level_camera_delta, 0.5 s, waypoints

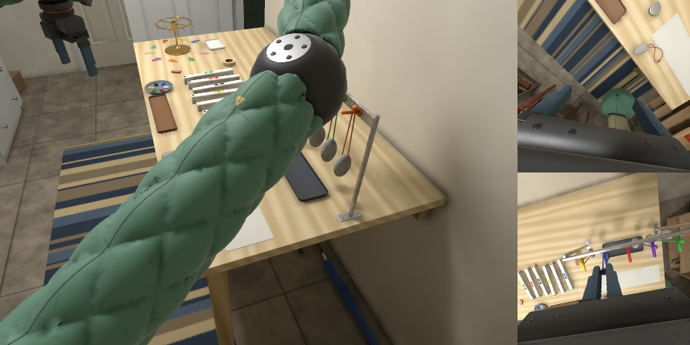R 113 284 876, 13 99 5, 33 0 -94, 10. L -457 370 829, 0 100 0, 81 0 -59, 110. Camera 688, 0 66 75, 100 0 0

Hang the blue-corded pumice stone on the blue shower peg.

R500577499500500500490 L500500500
